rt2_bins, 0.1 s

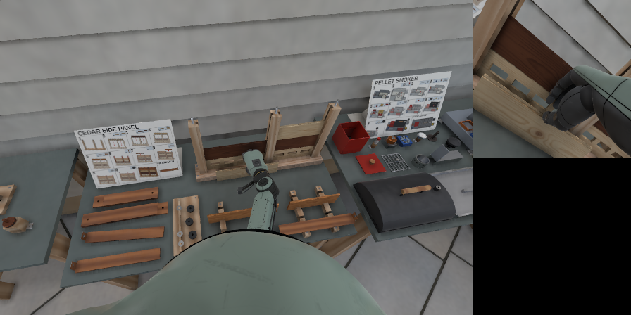R 703 71 795, 44 17 -88, 81 34 47, 18, tips 20 38 148, 27 75 150, 5 75 150, -16 76 145. Base. Head 10 55. Camera 100 13 1695, 57 11 -81, 18 -98 0

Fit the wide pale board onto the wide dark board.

0 128 128 124 128 128 128 215 128 128 128 128 128 128 128 128 128 128 128 128 128 128 128 128 128
